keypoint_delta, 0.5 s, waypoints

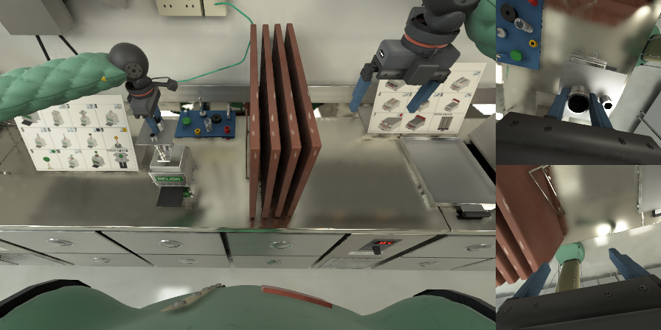R 280 302 365, 0 100 0, 100 0 -2, 110. L -293 510 523, 0 100 0, 0 0 -100, 38. Base. Camera 1648, 0 82 58, 100 0 0

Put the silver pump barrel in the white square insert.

R500500500 L499568499499499535499500461 B500500500
